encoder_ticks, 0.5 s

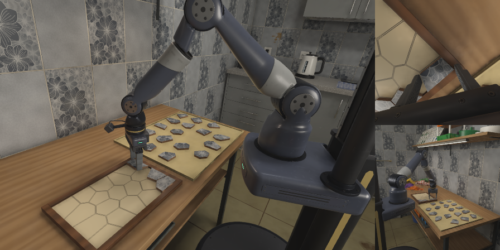R joints -6 60 81 0 40 -33, 548 53 28, 0 0 -100, 63 -78 0, 69. Torso joints 525. Base. Camera 277 659 479, 14 -90 -41, -98 -19 8
1977,2727,2966,2045,2501,1677,69,525,0,0,2048

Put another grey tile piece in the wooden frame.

1983,2699,2985,2043,2509,1706,72,525,0,0,2048
